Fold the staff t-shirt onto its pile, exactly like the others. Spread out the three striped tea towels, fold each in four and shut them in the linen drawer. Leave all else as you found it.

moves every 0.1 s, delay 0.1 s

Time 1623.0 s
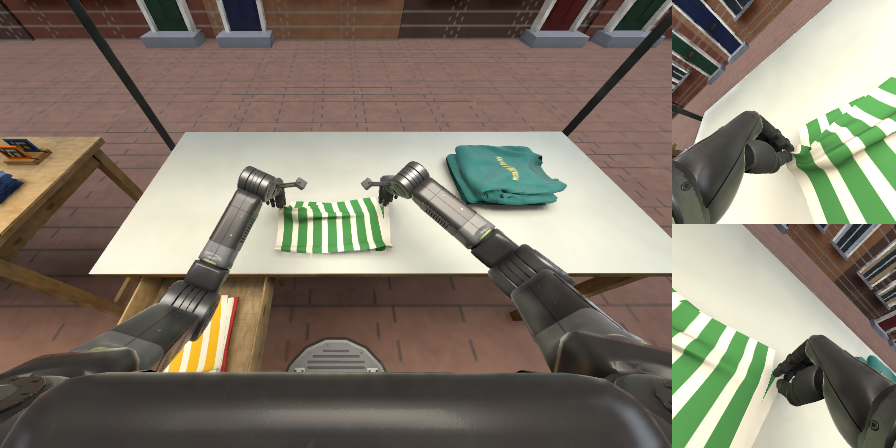C554 R539646379500600499494501600014t512532623i524560628m502562626r487561622l472563610e588600292 L452645374500600500511500401000t515456624i522446627m504455623r488453622l472451609e424617280 E500554

R496502508500494500500i499511498m501509499r500508499l501508500
R496503507500494500500i499506499r500506500l501504500
R496503507499494500500t501499501
R497502507499494500500i499501499m501500500
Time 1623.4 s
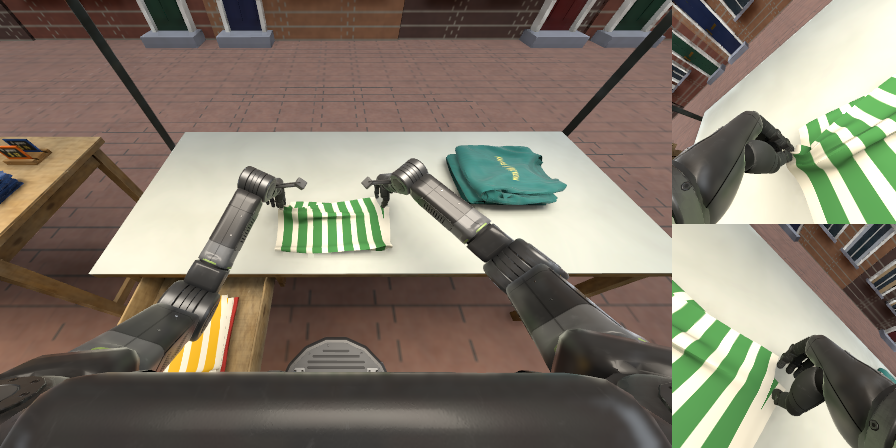C554 R537647382500600498486502599033t513523623i523570626m503570625r487569622l473572610e587599294 L452645374500600500511500401000t515456624i522446627m504455623r488453622l472451609e424617280 E500554

R496502507500494500500t501501500
R496503507500494500500t501501500
R497502507500495500500i499500500
R498501506500496500500t501501500i499499500
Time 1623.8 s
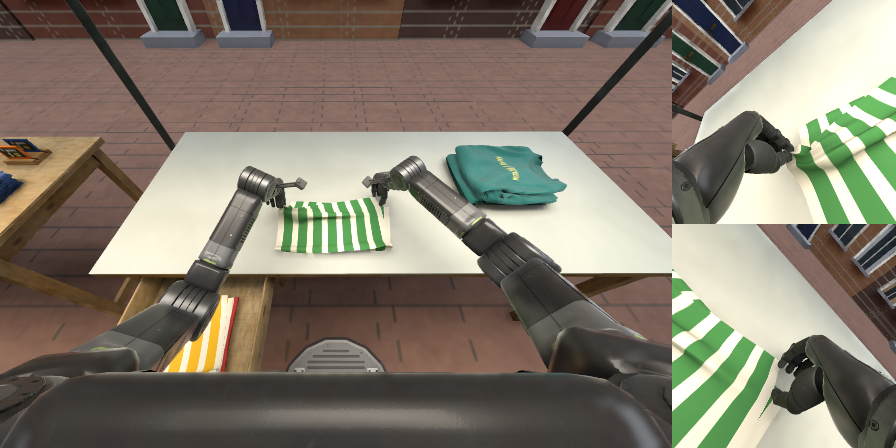C554 R536649386501600497477503597032t514523624i522570625m504570625r487570622l473572610e583598297 L452645374500600500511500401000t515456624i522446627m504455623r488453622l472451609e424617280 E500554

R498501504500496500500
hold
hold
R500499499
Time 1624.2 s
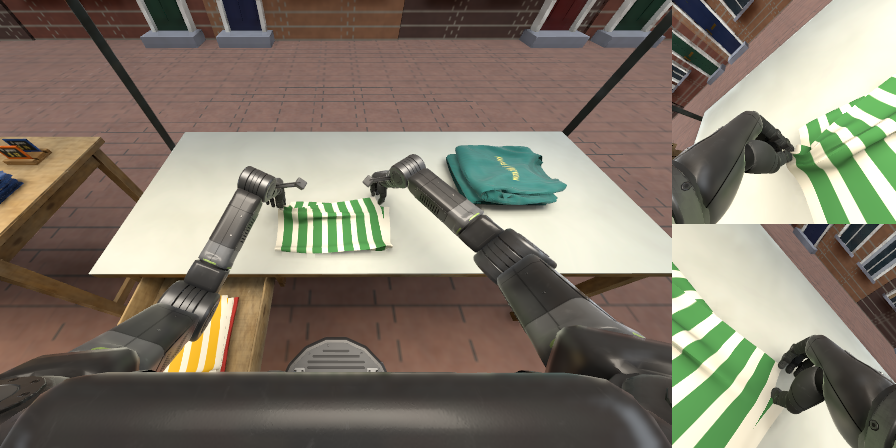C554 R535650388501600497473503596031t514524624i521570625m504570625r487570622l473572610e582597298 L452645374500600500511500401000t515456624i522446627m504455623r488453622l472451609e424617280 E500554

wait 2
R500501500
R499504501
R499507501
R499508501
